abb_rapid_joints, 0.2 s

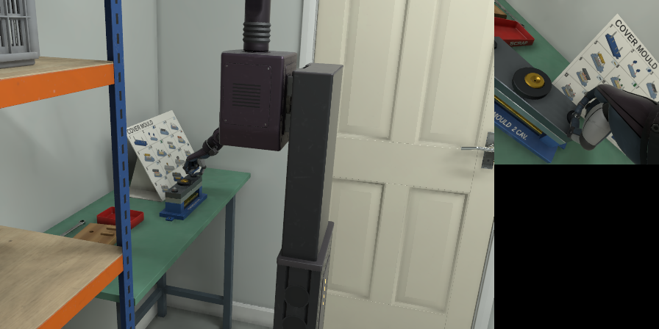R joints -15 70 -15 86 67 -18 3, 393 -458 91, 7 -1 -100, 100 1 7, 2, tips 14 30 90, 16 51 92, 6 38 53, -8 34 48, -18 34 43. Torso joints 810. Base. Camera -247 1107 663, 25 -92 -30, -96 -28 4
MoveAbsJ [-15.4,69.8,-15.1,85.9,67.0,-18.1,3.0], vmax, fine, tool0;
g_MoveTo 2.0;
Set_thumb [14.0,29.6,89.6];
Set_index [15.7,50.8,91.8];
Set_middle [5.7,37.6,53.2];
Set_ring [-8.3,34.2,48.2];
Set_little [-18.1,34.1,43.4];
Set_torso [810.4];
Set_base [0.0,0.0,0.0];

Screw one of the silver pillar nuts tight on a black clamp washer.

MoveAbsJ [-18.7,62.1,-4.9,89.3,45.4,-27.5,22.3], vmax, fine, tool0;
g_MoveTo 0.0;
Set_thumb [19.2,53.7,71.6];
Set_index [21.4,23.9,69.8];
Set_middle [5.7,37.1,53.4];
Set_ring [-8.3,35.1,47.3];
Set_little [-18.1,35.0,42.5];
Set_base [0.0,-0.1,0.0];
